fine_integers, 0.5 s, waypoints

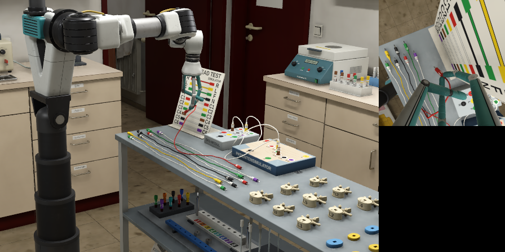R 671 74 127, 1 8 -100, 58 -81 -6, 34, tips 0 53 154, 8 6 198, -6 4 196. Base. Camera -838 -1829 763, 60 75 -28, 79 -62 2
67107,7353,12711,-29220,-9411,-560,3361,0,5322,15402,769,571,19774,-567,378,19634,0,0,0

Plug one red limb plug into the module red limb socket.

70536,-951,15834,-32054,-15109,-5070,3110,0,5315,15410,-529,270,19310,552,242,19243,-8,6,2
